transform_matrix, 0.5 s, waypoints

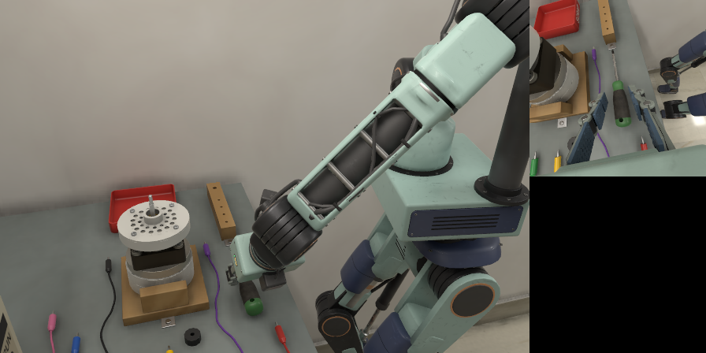R 366 165 64, 15 -60 -78, -97 -25 0, 44. Base. Camera 384 810 642, -6 -86 -51, -100 7 0
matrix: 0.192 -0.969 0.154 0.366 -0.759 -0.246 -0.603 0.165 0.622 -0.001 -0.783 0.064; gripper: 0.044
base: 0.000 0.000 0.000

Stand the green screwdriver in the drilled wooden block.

matrix: 0.153 -0.982 0.112 0.372 -0.786 -0.190 -0.588 0.136 0.599 0.002 -0.801 0.023; gripper: 0.043
